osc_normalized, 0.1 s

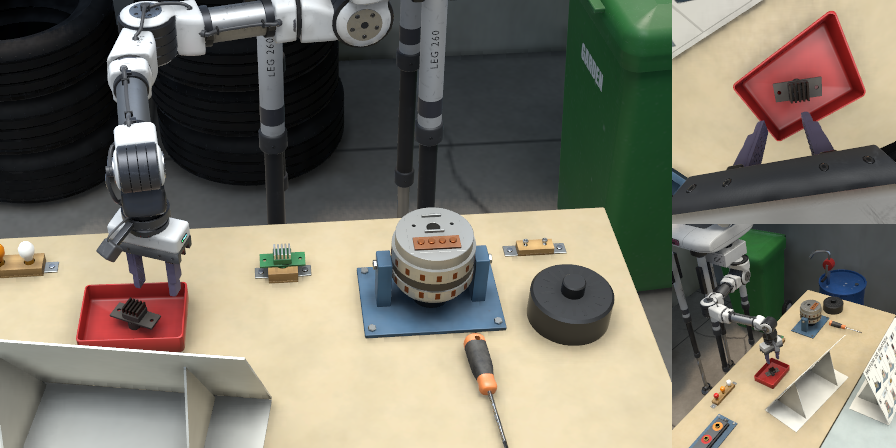R 679 -346 75, 2 0 -100, -38 -93 0, 48. Base. Camera 1875 -158 1261, -74 5 -67, 8 100 0

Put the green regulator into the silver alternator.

[-0.062, 0.149, 0.011, -0.006, 0.008, 0.081, 0.13, 0.000, 0.000, 0.000]
